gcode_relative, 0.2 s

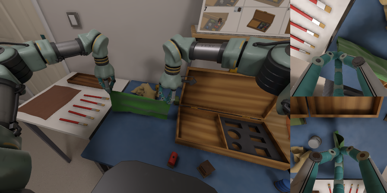R 541 28 153, 0 0 -100, -86 50 0, 0, tips 0 -6 146, 10 7 148, -5 3 147. L 541 338 153, 1 0 -100, 86 -50 1, 0, tips 0 4 148, 5 -5 148, -11 -7 148. Base. Head 15 40. Camera 109 24 526, 74 20 -65, 26 -97 0

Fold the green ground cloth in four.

T1 G91 G1 X-34.2 Y0.0 Z-27.3 A0.0 B0.0 C0.0 S14.9
T2 G91 G1 X-34.2 Y-0.2 Z-27.5 A0.0 B0.0 C0.0 S18.1
